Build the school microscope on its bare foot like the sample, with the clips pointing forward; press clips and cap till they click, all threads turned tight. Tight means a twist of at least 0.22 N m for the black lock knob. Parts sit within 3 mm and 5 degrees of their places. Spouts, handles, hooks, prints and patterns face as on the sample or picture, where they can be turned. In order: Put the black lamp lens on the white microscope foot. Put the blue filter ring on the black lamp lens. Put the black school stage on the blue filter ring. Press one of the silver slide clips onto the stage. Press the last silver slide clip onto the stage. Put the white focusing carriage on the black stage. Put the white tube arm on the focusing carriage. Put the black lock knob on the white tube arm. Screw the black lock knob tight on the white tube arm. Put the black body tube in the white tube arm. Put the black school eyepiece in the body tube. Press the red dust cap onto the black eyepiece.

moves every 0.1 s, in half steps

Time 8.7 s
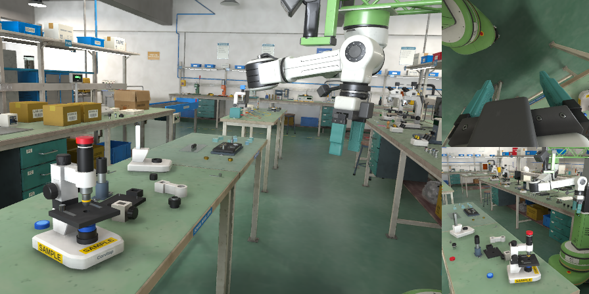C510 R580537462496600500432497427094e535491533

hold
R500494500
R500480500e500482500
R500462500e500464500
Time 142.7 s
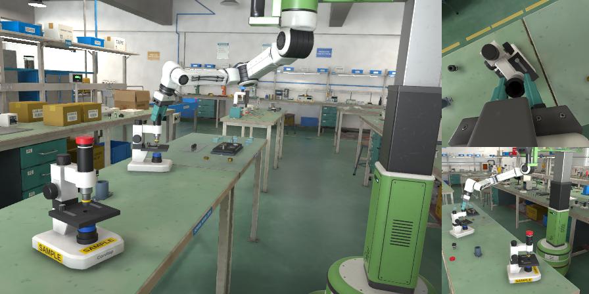C510 R431545652467593518547500588035e532490669

R500510500
hold
hold
R500500500
hold
hold
hold
R500498500
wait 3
R500500500500500500514
hold
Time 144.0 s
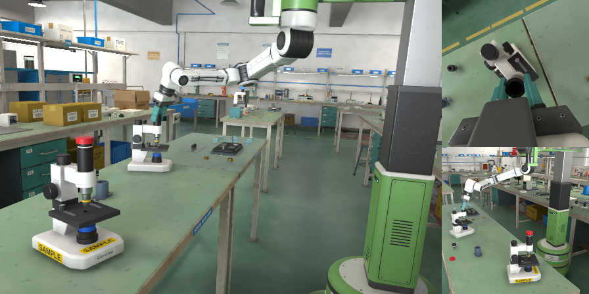C510 R431545652467593518547500588035e532490669

hold
hold
hold
hold
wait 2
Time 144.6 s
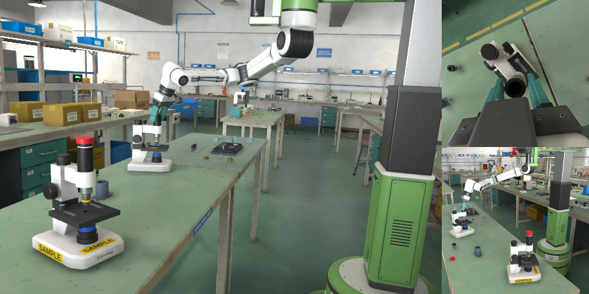C510 R431545652467593518547500588049e532490669

R509478495
R518456490
R522436491
R520428490e509464516
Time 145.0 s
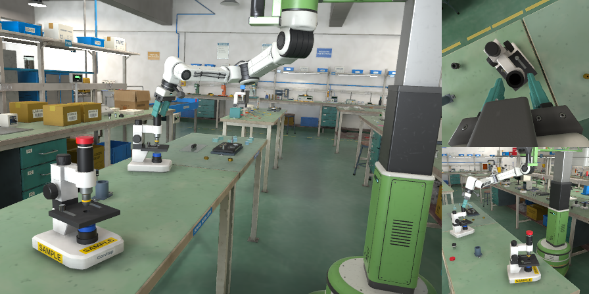C510 R434538650467593518547500588049e534487670

R514432492e504462513
R507448496e500470508
R502472499500500500500
R500490500
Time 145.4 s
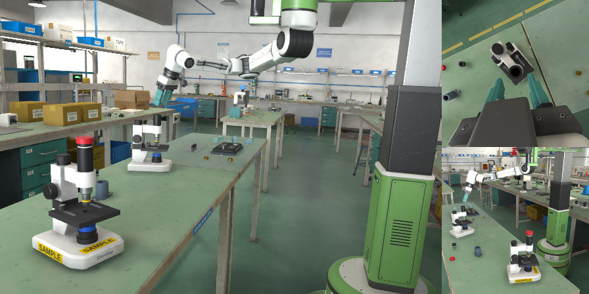C510 R436527649467593518547500588049e534481672

hold
hold
hold
B501503500
B504510500
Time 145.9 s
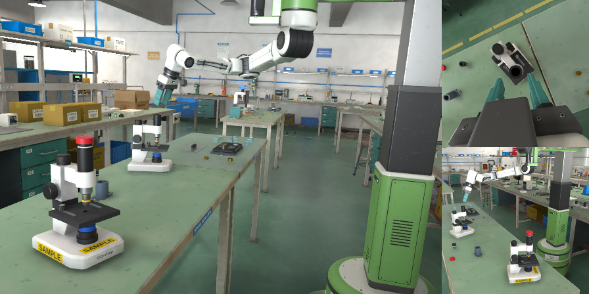C510 R436527649467593518547500588049e534481672

B508521500
B512533500
B516542500
B519549500
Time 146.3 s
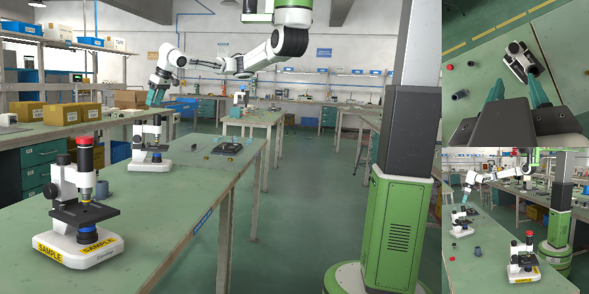C510 R428527637467593518547500588049e526481660

B521555500
B522558499
B522559499
B521558500
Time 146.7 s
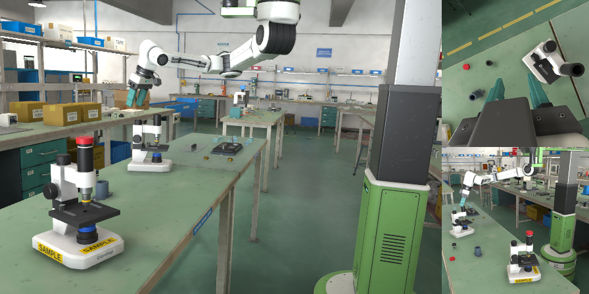C510 R412527616467593518547500588049e510481639

B520555500
B519549500
B516541500
B512531500
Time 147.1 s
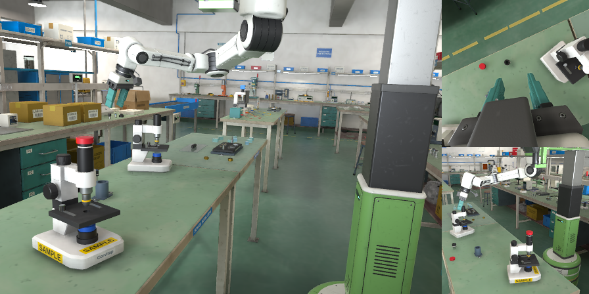C510 R398527597467593518547500588049e496481620

B507521500
B503510500
hold
hold
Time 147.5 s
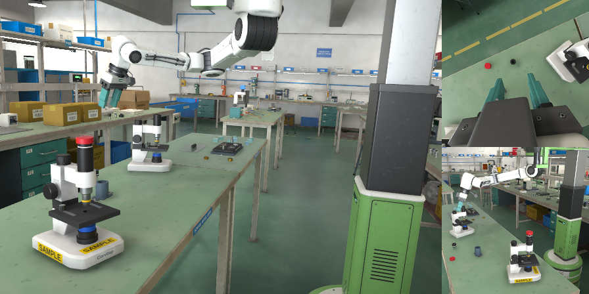C510 R395527592467593518547500588049e493481615

hold
hold
hold
R490524501500500500503
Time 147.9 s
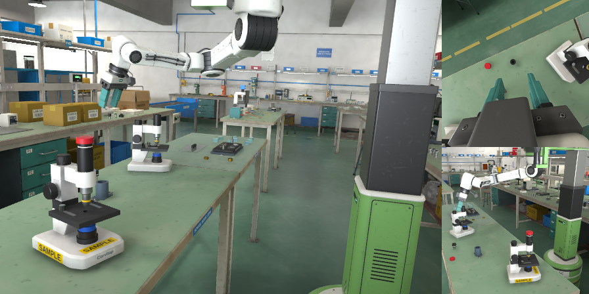C510 R395527592467593518547500588049e493481615

R482550501
R475580501
R475598501e487546479
R477610501e489548476
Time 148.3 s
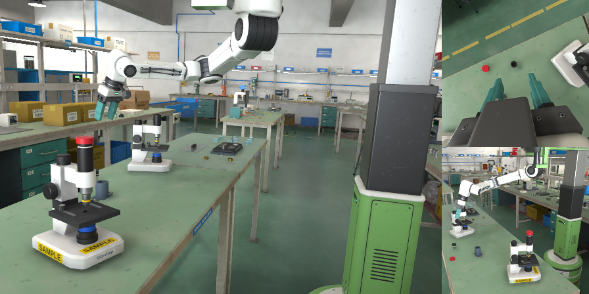C510 R391542593467593518547500588052e490489611

R480610502e489552472
R482612501e488554468
R482612501e486552467
R482608501e485548465
